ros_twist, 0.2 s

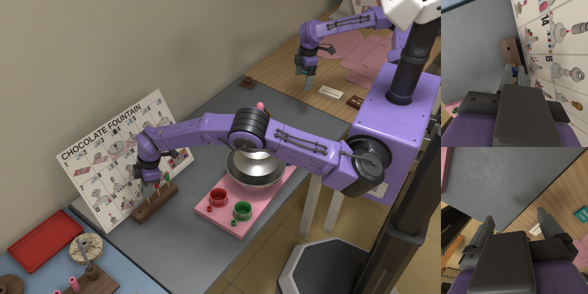R 410 -320 171, 0 0 -100, 66 -75 0, 94. L 652 398 93, 10 18 -98, 81 -58 -3, 14. Base. Camera 31 993 1116, 36 -61 -71, -87 -50 0

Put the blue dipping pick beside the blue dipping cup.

right_twist: {linear: {x: 0.000, y: 0.000, z: 0.000}, angular: {x: 0.00, y: 0.00, z: 0.00}}
right_gripper: {position: 0.094}
left_twist: {linear: {x: 0.005, y: 0.003, z: 0.131}, angular: {x: 0.00, y: 0.00, z: -0.09}}
left_gripper: {position: 0.000}
cmd_vel: {linear: {x: 0.000, y: 0.000}, angular: {z: 0.00}}
